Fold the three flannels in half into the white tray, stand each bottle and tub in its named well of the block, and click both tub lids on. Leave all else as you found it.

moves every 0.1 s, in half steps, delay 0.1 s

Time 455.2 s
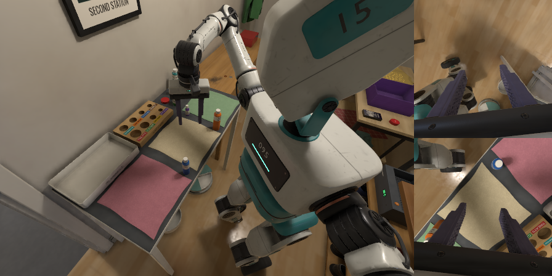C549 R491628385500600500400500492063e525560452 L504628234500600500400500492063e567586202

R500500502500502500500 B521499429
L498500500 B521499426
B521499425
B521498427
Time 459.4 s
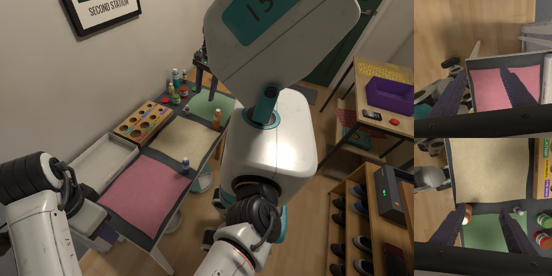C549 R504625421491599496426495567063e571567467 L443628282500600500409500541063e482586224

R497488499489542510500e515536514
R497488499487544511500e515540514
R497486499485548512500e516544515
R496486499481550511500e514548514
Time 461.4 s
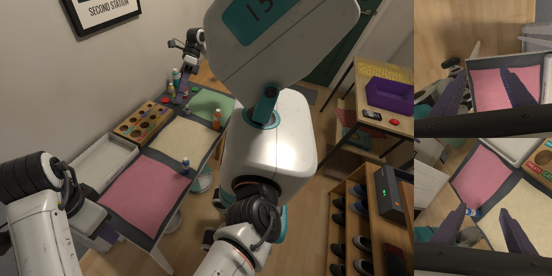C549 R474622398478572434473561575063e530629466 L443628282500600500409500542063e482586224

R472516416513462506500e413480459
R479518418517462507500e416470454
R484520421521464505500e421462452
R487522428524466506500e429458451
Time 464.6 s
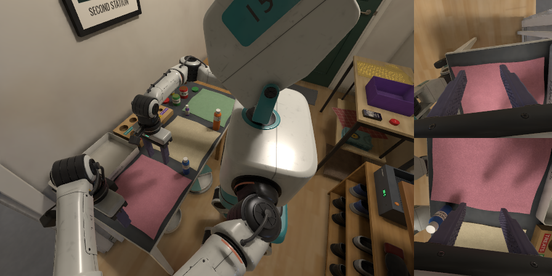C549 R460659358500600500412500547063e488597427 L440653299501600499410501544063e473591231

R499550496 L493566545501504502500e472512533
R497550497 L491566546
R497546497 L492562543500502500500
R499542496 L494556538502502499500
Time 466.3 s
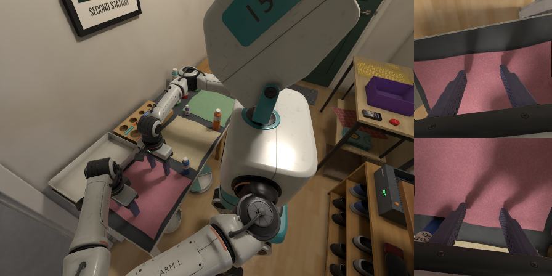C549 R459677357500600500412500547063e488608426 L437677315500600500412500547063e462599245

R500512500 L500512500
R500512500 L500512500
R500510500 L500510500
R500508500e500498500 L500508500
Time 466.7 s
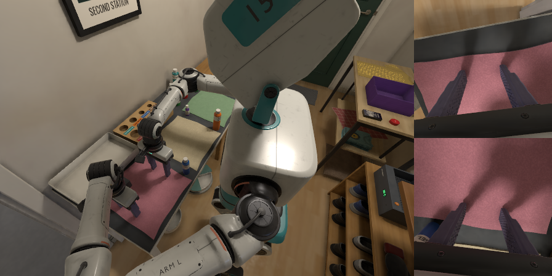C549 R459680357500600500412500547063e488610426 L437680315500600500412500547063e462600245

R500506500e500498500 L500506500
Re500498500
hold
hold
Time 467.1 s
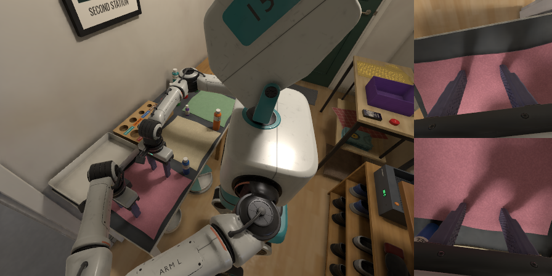C549 R459681357500600500412500547063e488609426 L437681315500600500412500547063e462600245

hold
R500504500500498500490 L500504500500500500490
hold
R500504500500500500500
L500504500500500500497
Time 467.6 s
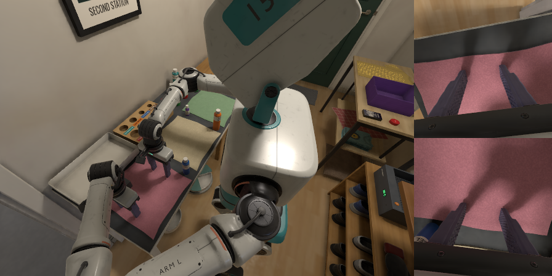C549 R459681357500600500412500547063e488609426 L437681315500600500412500547053e462600245

hold
R500504500500500500497
hold
hold
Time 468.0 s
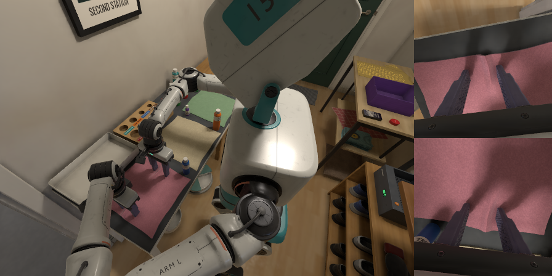C549 R459681357500600500412500547050e488609426 L437681315500600500412500547050e462600245

R500504500500500500492 L500504500500500500492
hold
hold
hold
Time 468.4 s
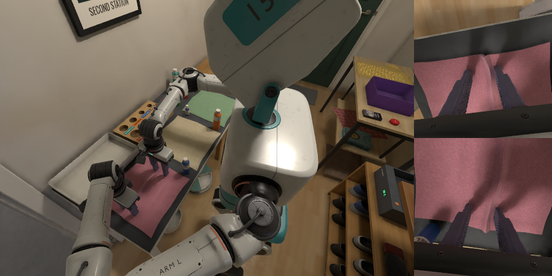C549 R459681357500600500412500547042e488609426 L437681315500600500412500547042e462600245

R498504501499500498490 L500504500500500500490
hold
hold
hold
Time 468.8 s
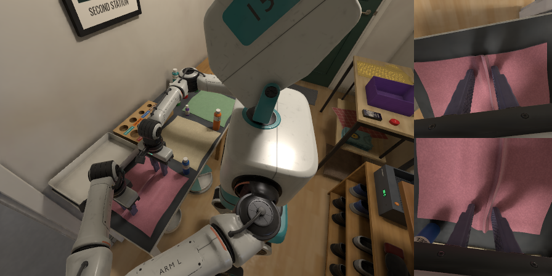C549 R459681357500600500412500547032e488609426 L437681315500600500412500547033e462600245

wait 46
R501504502500500500490 L500504500500500500490
hold
hold
hold
R500504500500500500497 L500504500500500500497
hold
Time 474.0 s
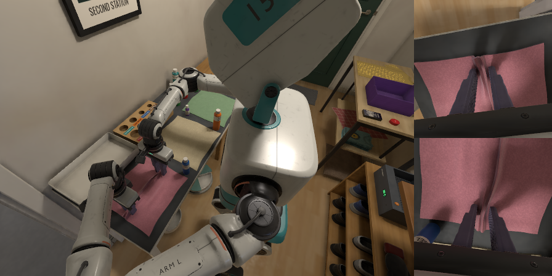C549 R459681357500600500412500547019e488609426 L437681315500600500412500547020e462600245

R500504500502500499492 L500504500499500498492
hold
R498504501500500500500
hold
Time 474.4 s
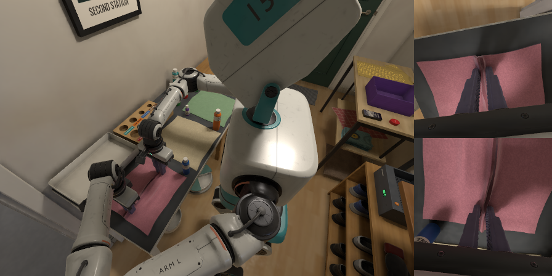C549 R459681357500600500412500547012e488609426 L437681315500600500412500547012e462600246

R500504500500500500494 L499504498500500500494
R500504500500500500494 L499504498500500500494
hold
hold
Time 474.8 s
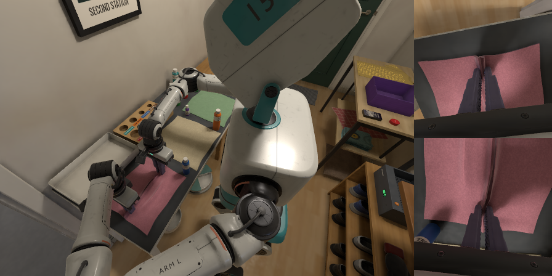C549 R459681357500600500412500547007e488609426 L437681315500600500412500548007e462600245

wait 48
R501496502 L499496498
R501484502 L499484498
R500470500 L500470500
R500458500 L502458499
R500452500 L500452500
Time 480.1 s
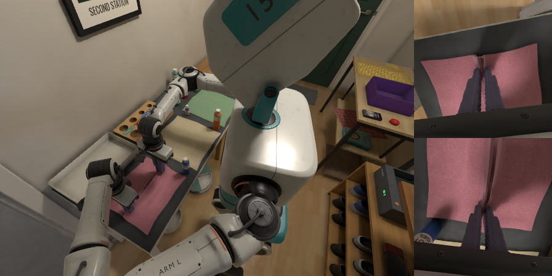C549 R459676357500600500412500547007e488606426 L437676315500600500412500548007e462598245

R498448501 L499448498
R498446501501500502500 L497446499501498504500
R498446501504500505500 L497446499504498505500e509474490
R496446499505498507500 L496444499505500507500e511470490
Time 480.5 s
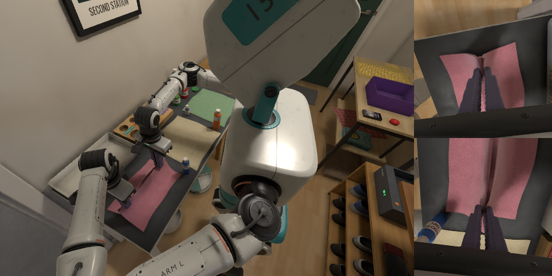C549 R459664357498600500412499547007e488600426 L437665315498600501412498547007e464593243

R492444501505498507500 L493444498503500508500e510474492
R490446501505500507500 L491446499503498508500
R489450500505500507500e501464491 L491450499505498507500
R485454501505498509500e503460490 L487454500505500509500
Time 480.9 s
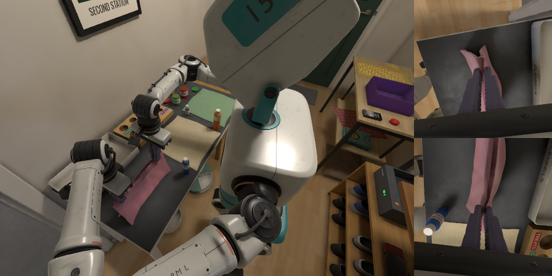C549 R457652357493600504412492547007e488592424 L436652315493600504412492546007e466588241

R480456505507498513500e504464492 L482456504504500511500
R472460510507500514500 L473462508505498515500
R462464513508500516500 L462464512509498518500
R457470515510498516500 L456468514510498516500
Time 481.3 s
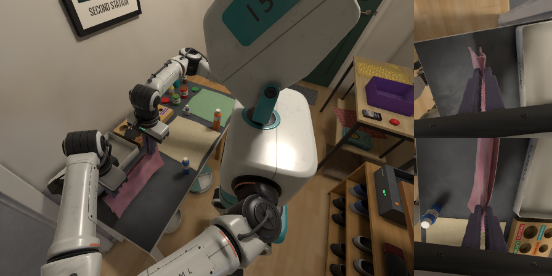C549 R452643358484598508413482546007e488586422 L431643316484598508413482545007e467586240

R454474514510498516500 L454472514507500514500
R462480513507500513500 L462480513505500513500
R474486511503500509500 L472488510506500511500
R487494505502500506500 L485494505
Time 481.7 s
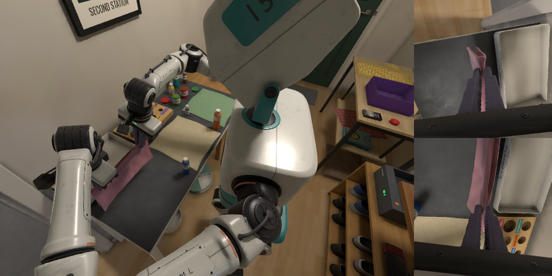C549 R444638361475596513414472543007e489583421 L423638319475596513415472544007e467585241

R494498502
hold
R501500502501500502500
hold
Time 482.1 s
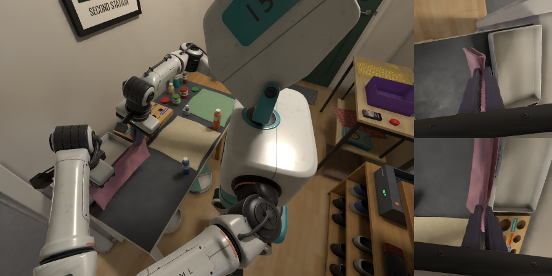C549 R442637362473595514415470543007e489583421 L421637319473595514415470544007e467585241

hold
hold
R500500500
hold
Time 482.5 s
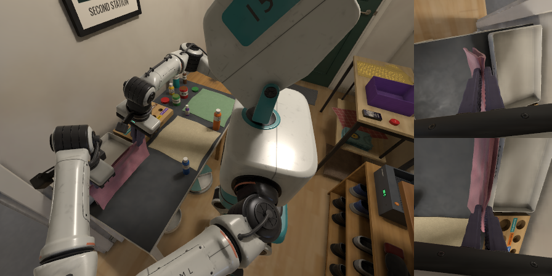C549 R442637362472595514415469543007e489583421 L421637319473595514415469544007e467585241

hold
hold
hold
hold
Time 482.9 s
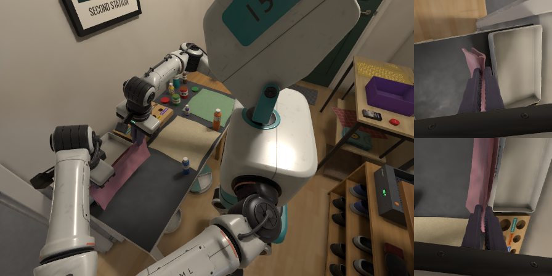C549 R442637362472595514415469543007e489583421 L421637319473595514415470544007e467585241

hold
hold
hold
hold
R491498505501500502500 L491496505501500502500
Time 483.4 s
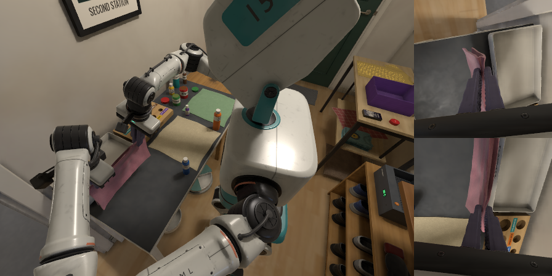C549 R442637362473595514415469543007e489583421 L421637319473595514415469544007e467585241

R481496511501500504500 L481494511501500504500
R468494518504500505500 L467494516502500506500
R459492521505500507500 L459492521503500508500
R453490523503500508500 L453492523503498509500
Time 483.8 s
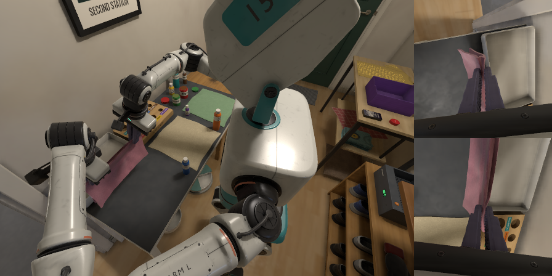C549 R436636365469594516416466542007e489582421 L414636323470594516416466543007e465585244

R450492526503500508500 L450492526503500509500
R448494527505500509500 L448494527505500509500
R447496525505500509500 L447496525505500509500
R449496524503500509500e503494501 L449496524503500509500
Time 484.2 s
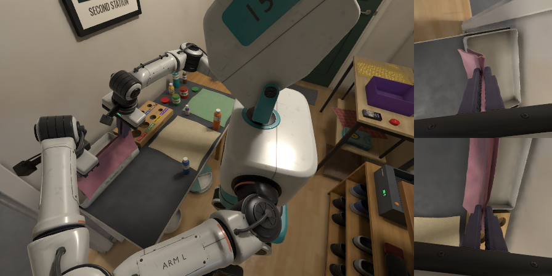C549 R425635371465592519418460541007e489583421 L403635328465592519418460542007e462585251

R450498526503500509500 L450498526503500509500
R446498528503500509500 L448500527503500509500
R445502526505500507500 L446500528505500507500
R444504528505500507500 L444504528505500507500e487500536
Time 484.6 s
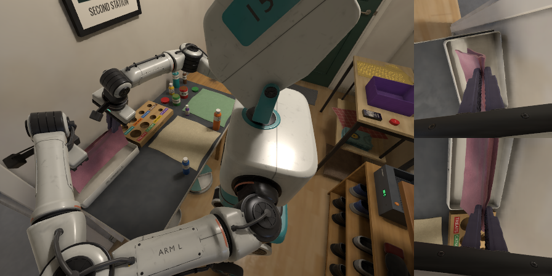C549 R413634377460589521420455541007e488583420 L392634335460589521420455541007e458586258

R444506528503500508500 L442508527503500509500
R444510528503500508500 L444508526503500509500
R447512525503500508500 L447512525503500508500
R453514523503500509500 L451514524503500508500
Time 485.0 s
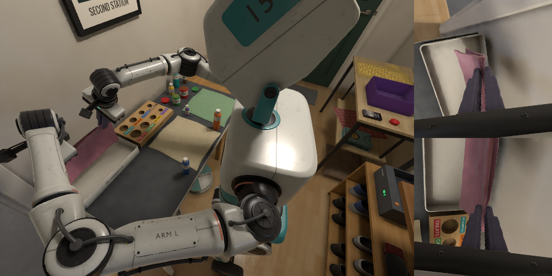C549 R401637383456587523422451540007e487586417 L380637341456587523423451540007e456588267

R457516522503500509500 L457516522505498507500
R464522517 L464520517
R471530513 L471530515501500504500
R476540511 L477538512
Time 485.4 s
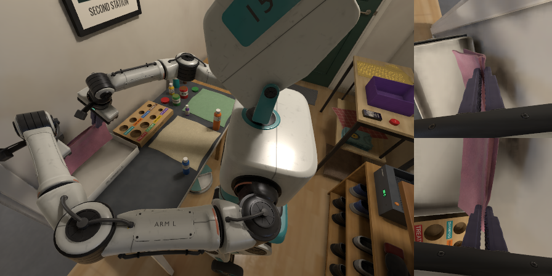C549 R394641387454585524424448539007e486589415 L372641344454586524424448538007e454590273

R482542509e496518495 L482544509
R487538507e497514497 L487538507
R492526503 L492528503
R498514501501500502500 L496514501
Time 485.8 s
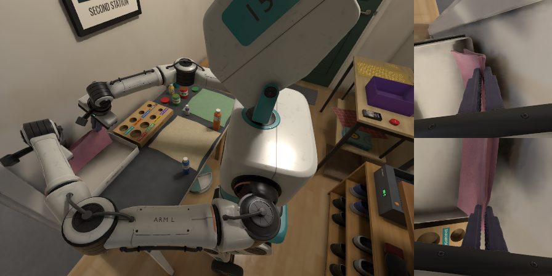C549 R390650389453585524424448539007e485594413 L369650346453585524424447539007e453595277

L500504500501500502500
hold
hold
hold
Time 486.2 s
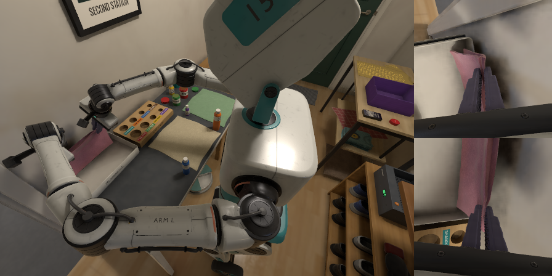C549 R390650389453585524424447539007e485594414 L369650346453585524424447539007e453596276

R498500501
hold
hold
hold
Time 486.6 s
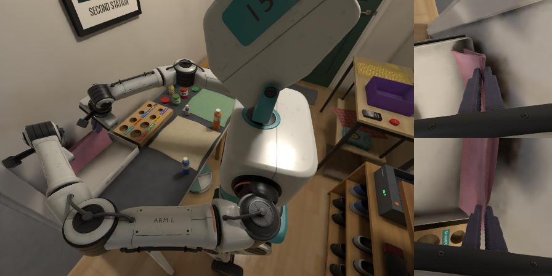C549 R390650389453585524424447539007e485594413 L369650346453585524424447539007e453596276

hold
hold
hold
hold
hold
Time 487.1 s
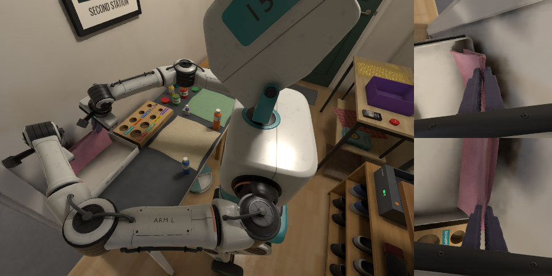C549 R390650389453585524424447539007e485594413 L369650346453585524424447539007e453596276

hold
R504504499 L502506499500500500500
R508510497499500498500 L507512495499500498500
R513516493499500496500 L513516493499500496500
R520516491498500494500 L519516489496500495500
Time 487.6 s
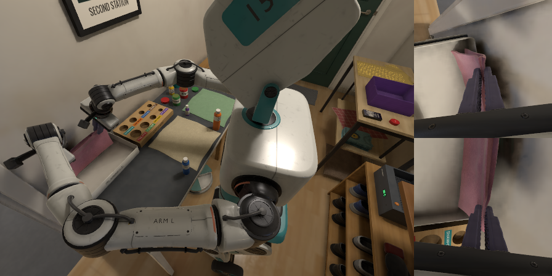C549 R391652388454586524424448539007e485595414 L370652346454585524424448539007e453596276

R528514488497500492500 L527514486495500493500
R533512484495500491500 L531510485495500491500
R533514484494500489500 L533512484497500491500
R533516484494500489500 L533516484496500489500
